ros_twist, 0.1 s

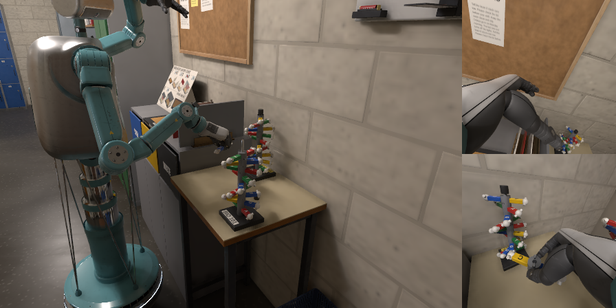R 464 -326 173, 44 36 -82, 64 -77 0, 14, tips 15 24 124, 15 63 126, 7 44 66. L 433 51 666, 31 -78 -55, -92 -39 4, 96, tips 15 12 123, 21 -106 124, 4 -106 125. Base. Camera -50 -1303 595, 45 81 -38, 87 -49 0

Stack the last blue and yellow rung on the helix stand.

right_twist: {linear: {x: -0.055, y: -0.174, z: 0.144}, angular: {x: -0.01, y: 0.00, z: 0.19}}
right_gripper: {position: 0.000}
right_thumb: {thumb_x: 0.000, thumb_y: 0.000, thumb_z: 0.000}
right_index: {index_x: 0.000, index_y: 0.000, index_z: 0.000}
right_middle: {middle_x: 0.000, middle_y: 0.000, middle_z: 0.000}
left_twist: {linear: {x: 0.000, y: 0.000, z: 0.000}, angular: {x: 0.00, y: 0.00, z: 0.00}}
left_gripper: {position: 0.096}
left_thumb: {thumb_x: 0.000, thumb_y: 0.000, thumb_z: 0.000}
left_index: {index_x: 0.000, index_y: 0.000, index_z: 0.000}
left_middle: {middle_x: 0.000, middle_y: 0.000, middle_z: 0.000}
cmd_vel: {linear: {x: 0.000, y: 0.000}, angular: {z: 0.00}}
